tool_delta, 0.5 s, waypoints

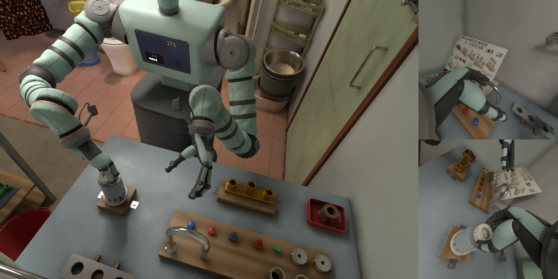R -221 545 339, -1 100 0, 79 1 -61, 33, tips 12 17 104, 18 63 105, 3 62 105. L -23 464 281, -60 57 -56, -68 0 74, 74, tips 12 4 105, 18 -82 105, 3 -83 105. Base. Camera 689, 6 75 66, 100 -9 0

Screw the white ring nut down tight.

R500500500500501623485t502517496i499487497m500495499 L500500500500500500499t500499500i500501500m500500500 B500500500
